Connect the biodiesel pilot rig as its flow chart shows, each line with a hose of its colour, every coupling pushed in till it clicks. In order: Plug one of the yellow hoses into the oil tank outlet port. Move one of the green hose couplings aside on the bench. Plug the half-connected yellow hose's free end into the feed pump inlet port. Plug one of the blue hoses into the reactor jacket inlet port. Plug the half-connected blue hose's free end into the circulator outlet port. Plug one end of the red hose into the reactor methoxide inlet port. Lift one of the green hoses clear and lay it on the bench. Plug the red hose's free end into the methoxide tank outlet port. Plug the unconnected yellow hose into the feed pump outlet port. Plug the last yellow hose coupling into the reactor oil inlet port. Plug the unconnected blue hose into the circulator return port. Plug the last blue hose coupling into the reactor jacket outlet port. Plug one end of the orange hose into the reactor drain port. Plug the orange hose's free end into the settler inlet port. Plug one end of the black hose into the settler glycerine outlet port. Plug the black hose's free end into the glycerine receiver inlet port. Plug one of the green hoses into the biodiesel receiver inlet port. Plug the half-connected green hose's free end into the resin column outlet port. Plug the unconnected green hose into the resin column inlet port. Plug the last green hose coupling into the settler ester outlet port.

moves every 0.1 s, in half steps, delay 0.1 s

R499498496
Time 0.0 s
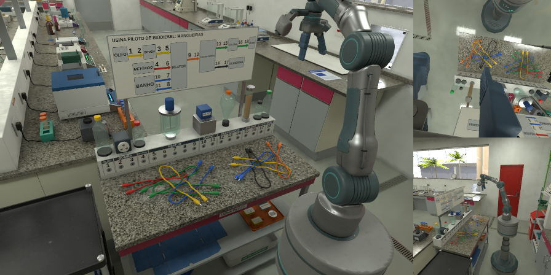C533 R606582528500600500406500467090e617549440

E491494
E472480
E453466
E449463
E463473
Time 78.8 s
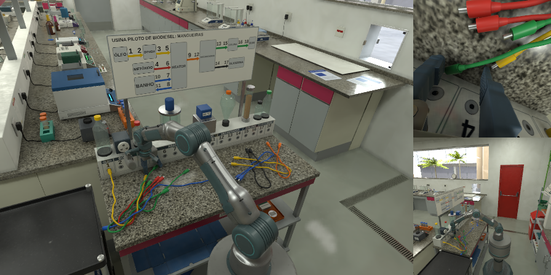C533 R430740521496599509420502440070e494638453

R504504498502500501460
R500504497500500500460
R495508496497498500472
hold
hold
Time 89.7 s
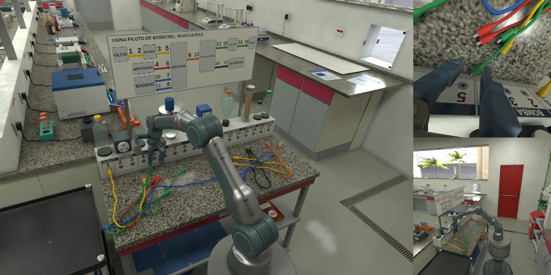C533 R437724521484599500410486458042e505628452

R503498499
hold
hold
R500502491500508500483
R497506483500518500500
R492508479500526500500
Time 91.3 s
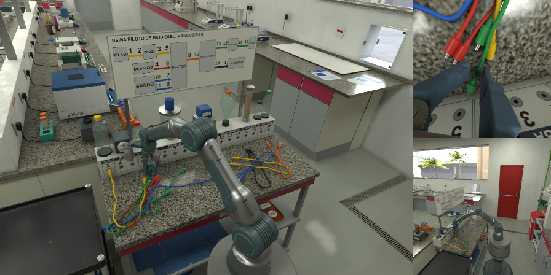C533 R432737514486599505401486501025e500630450

hold
hold
hold
hold
R508498498500500500475
R512498498
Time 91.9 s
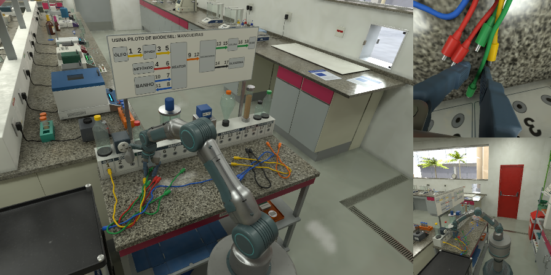C533 R432739514486599505401486501025e499631450

hold
hold
hold
hold
hold
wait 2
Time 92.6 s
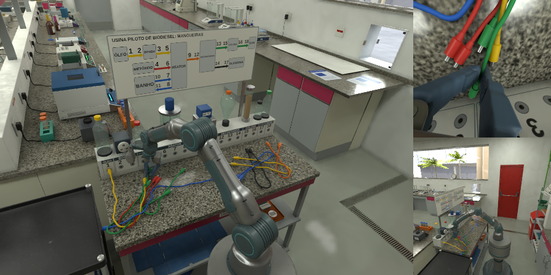C533 R433739514486599505401486501006e500630450

R502480494500498500500
R500462490500494500500
R492448480500488500500
R483450470500482500500
R466464454500474500500
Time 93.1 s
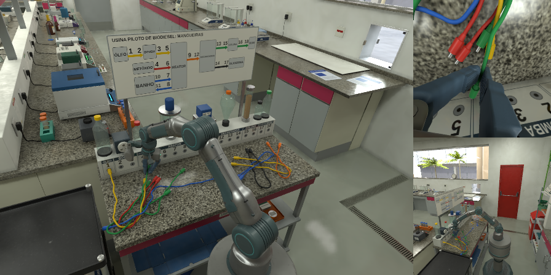C533 R432732512486599505401486495006e501628448

R454480446500468500500
R451500445500468500500
R455516450500470500500
R469532461498480500500
R481540473497488501500
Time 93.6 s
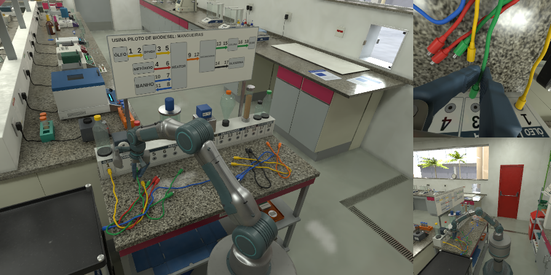C533 R420731499486599501406487469006e496627443

R491534484499494502500
R495524490
R498510493500498500500
R501502496
hold
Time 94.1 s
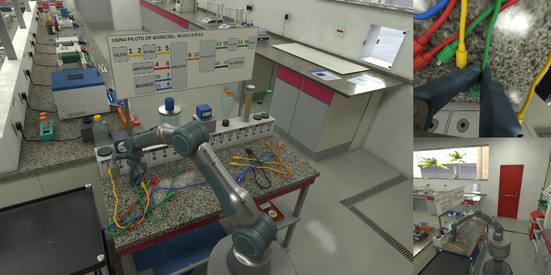C533 R418738496486599500407487466006e493631443

hold
hold
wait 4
R501494498502500501516
R499490497
hold
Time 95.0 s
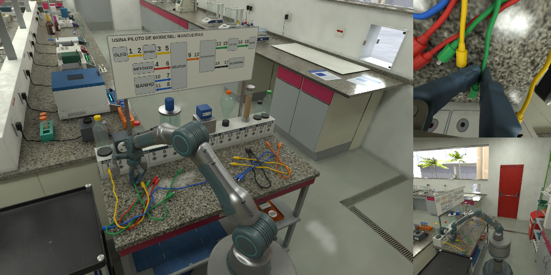C533 R417738496486599500407487466010e493631443

hold
R501498498
hold
hold
hold
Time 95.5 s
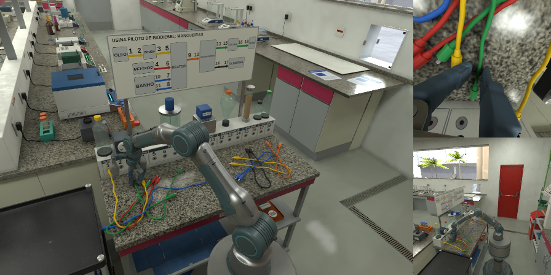C533 R417737496486599501407487465022e493630443

R503480499500500500504
R504462500
R514448503501504503500
R525448508501506503500
R541454516502510505500
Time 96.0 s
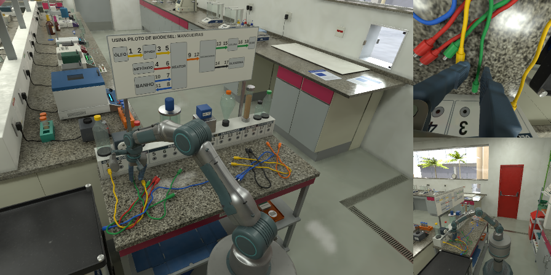C533 R418730496485599501407486467026e495628441

R552468521504514506500
R556480521504516506500
R549486517505514506500
R538490513505510504500
R527492509504506501500
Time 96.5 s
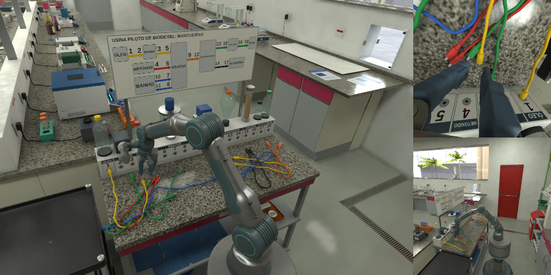C533 R430724501480598507404482477026e505620439

R516494504
hold
hold
hold
R490510498496492501497
R480522496490482500500
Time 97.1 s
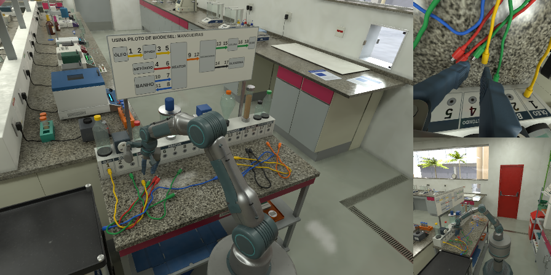C533 R433724502480598508404483479026e507618438

R472536495486476499500
R470540496486474498500
R478542497490480499500
R486540497494486500500
R495534496496492500500
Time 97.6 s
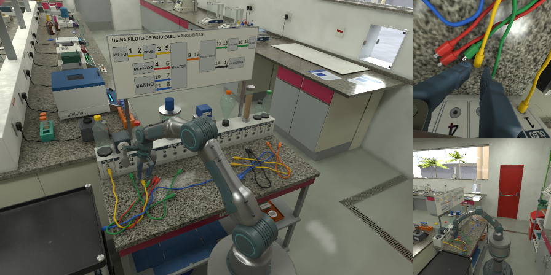C533 R426733501482598495409481463023e499627446

R499530497
R501522498
R503516499
hold
hold
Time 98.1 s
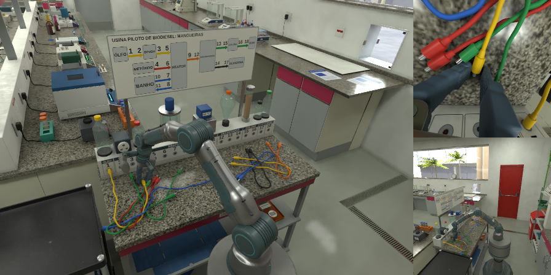C533 R425740501482598492410480460023e497631449

hold
R503502499499500502478
hold
hold
R501500498
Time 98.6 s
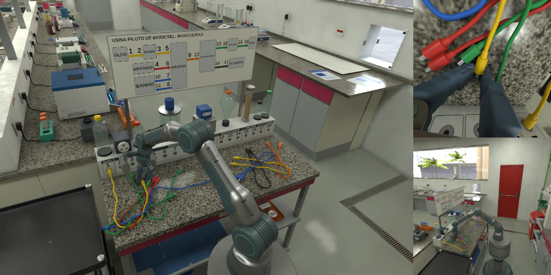C533 R425740501481598492410480460016e497632449

hold
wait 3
R494496508
R488492521
R484492530
R484496530502500501500
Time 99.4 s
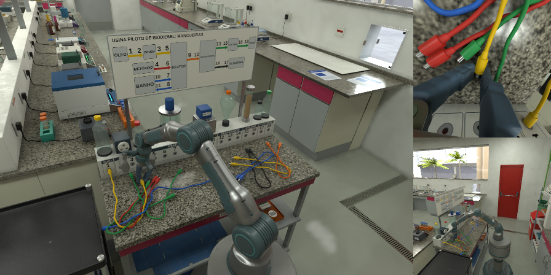C533 R423740503482598491410480460016e496633450

R486500524
R490500517
R496498509
hold
hold
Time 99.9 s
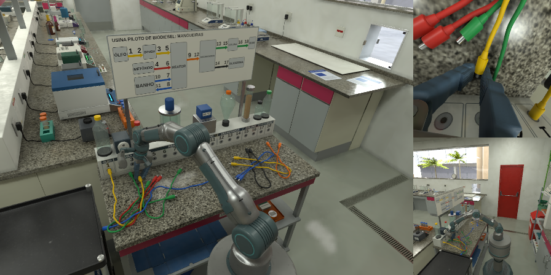C533 R420740509482598492410480460016e494638453

hold
R501498498500500500510
R499498497500500500506
hold
R504500497
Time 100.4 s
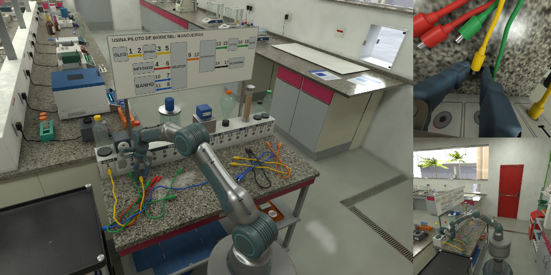C533 R419740509481598492410480460025e493638453

R507498490503502504500
R509494480508502506500
R511494472509502509500
R511496472509502509500
R514498475507502508500
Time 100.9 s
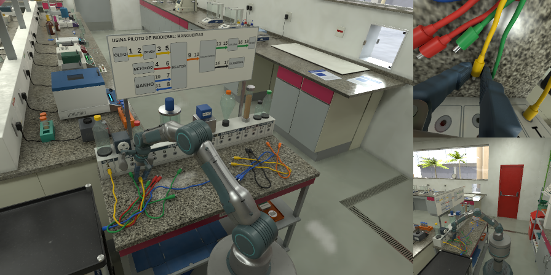C533 R421740505477597497411478461022e496633450

R513498477508502506500
R510500483
R505502489
hold
hold
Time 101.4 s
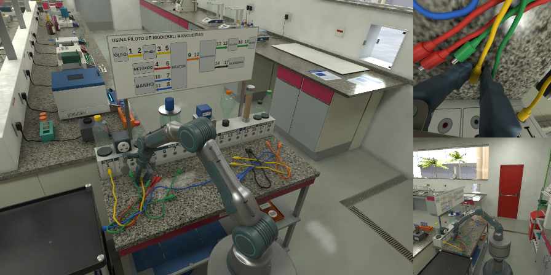C533 R423740502474597502411477460022e498628445

R508500482
R514500469
R513500471
R507502485
hold
hold
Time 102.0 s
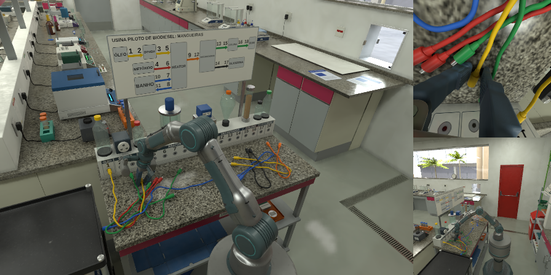C533 R424740498474597502411477460022e500625443

R501502498499500502478
hold
hold
hold
hold
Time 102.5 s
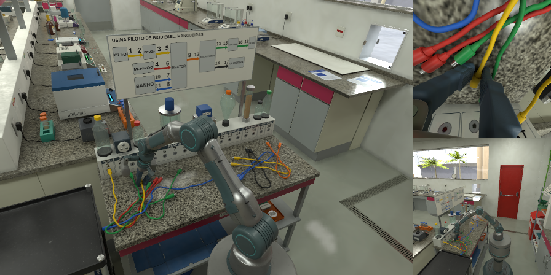C533 R424740498474597502411477460016e500625443

hold
R501482498
R499462497
R493434497505502498500
R483420494509500495500
R466422492517500492500
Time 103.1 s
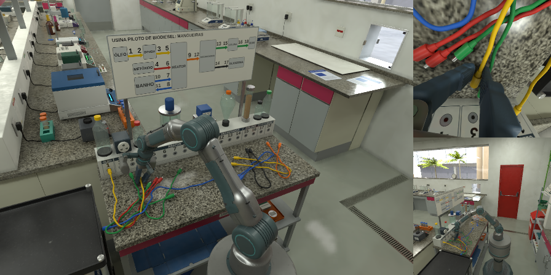C533 R424734497474596503411477460016e501623441

R456438491522498490500
R448468488523498488500
R450494490523498488500
R451518501521498492500
R456528512518498495500
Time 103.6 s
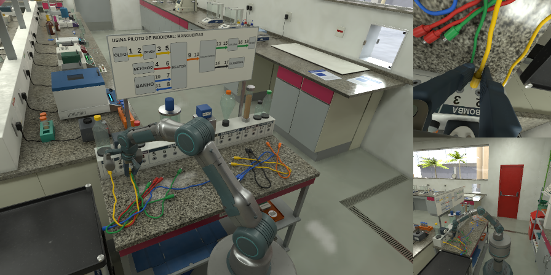C533 R412722495483597519410493457016e496623433

R465532525511498496500
R473528531
R483520529504500502500
R491512522
R497504510
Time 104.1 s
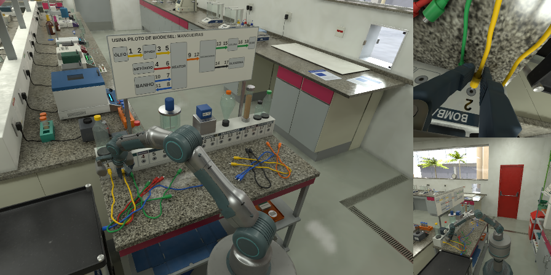C533 R403730501486595528410500456016e487632436

R501500503
hold
hold
hold
hold
R502496501
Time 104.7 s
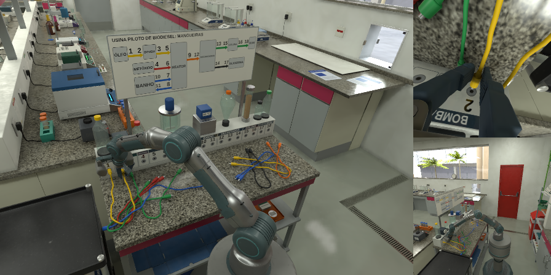C533 R403731502486595528410500456016e486633437

hold
hold
hold
hold
hold
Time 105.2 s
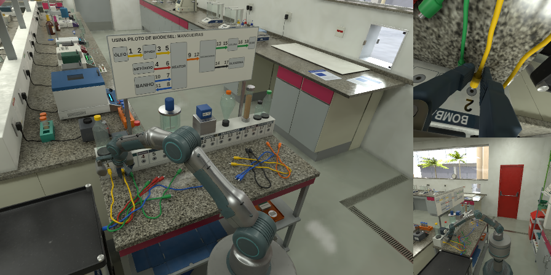C533 R403731503486595528410500456016e486633437

R504496502496496498500
R503494504493494496500
R502494505491494495500
R500494504491494495500
R499496506
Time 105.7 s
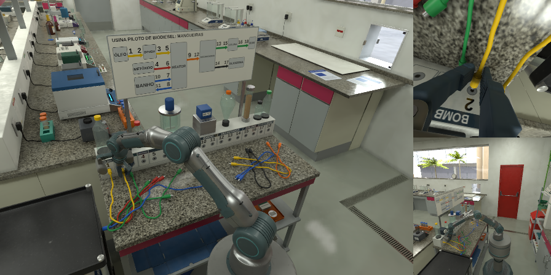C533 R402730504487596523412500452016e485635439

R499496511
R498496512
R497496514
hold
hold
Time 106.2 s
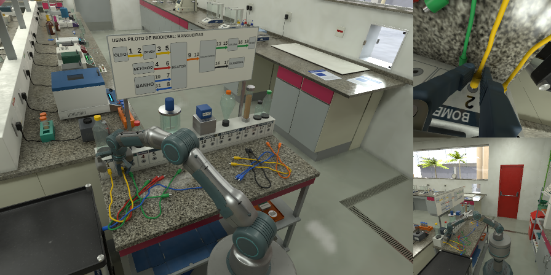C533 R401730506488597521413500451016e484638441

hold
R500498509
R497498514
R493498521
R492496523
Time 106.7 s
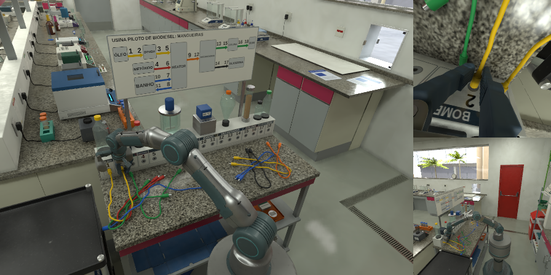C533 R401730507488597521413500451016e483639442

R492496523
R495496518
R499496511
R502496505
hold
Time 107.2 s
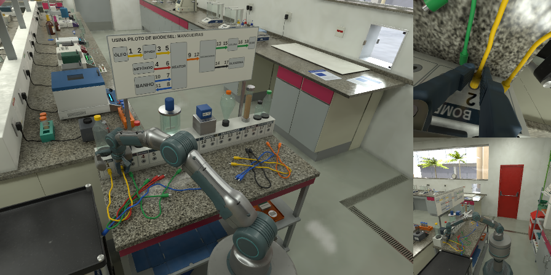C533 R400730508488597521412500452016e482642443

hold
R503496504502500501510
R502496501
R501496498
hold
R500496500
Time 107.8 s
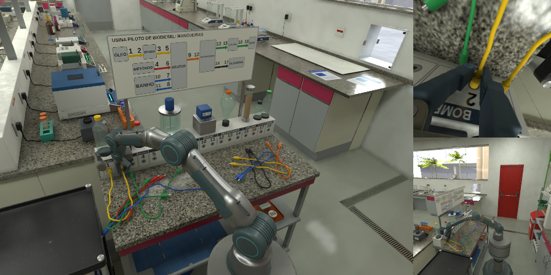C533 R400730508488597521412500452017e483641443

hold
hold
hold
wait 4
R502496497
hold
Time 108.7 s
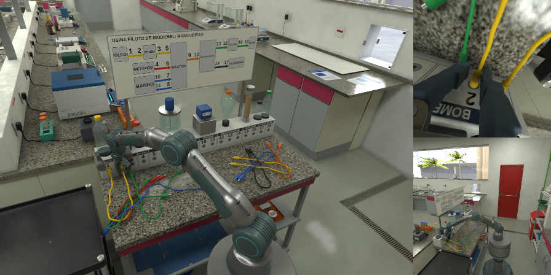C533 R400730508488597522412500452026e483641443

hold
hold
R508478491
R511458481
R518444460498500499500
R528448438497500498500
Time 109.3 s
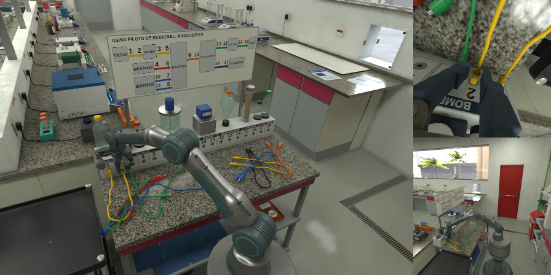C533 R401725506488597522412500452026e484638441

R540460412495502497500
R551472393493502496500
R556482383491502495500
R557484381491502495500
R558484381492504493500
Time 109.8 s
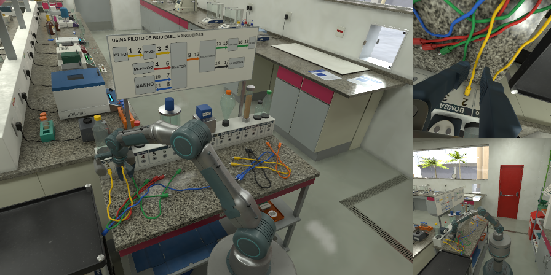C533 R412718481490598517412500453026e494621428

R557484383492504493500
R552486390491502495500
R547488403493502496500
R540490419493502496500
R531490435493502496500
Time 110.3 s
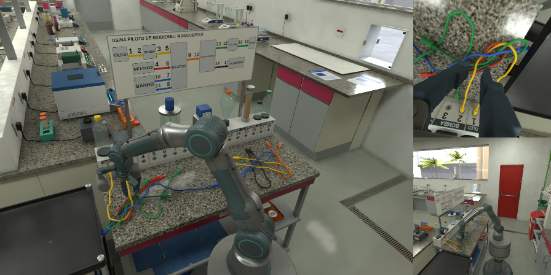C533 R425715454494599512411500455026e506609414

R522492453
R516494468
R509496482
R505498494498500499500
R503498499
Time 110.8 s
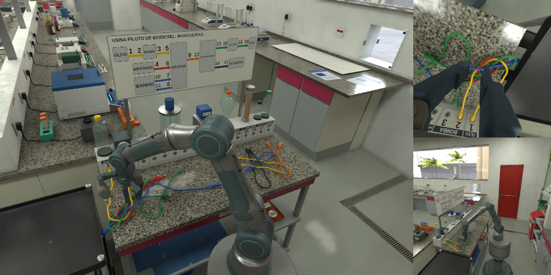C533 R429714445495599510410500455026e511606410

hold
hold
R503498499500490500500
R503502504499476502500
R505506507496458503500
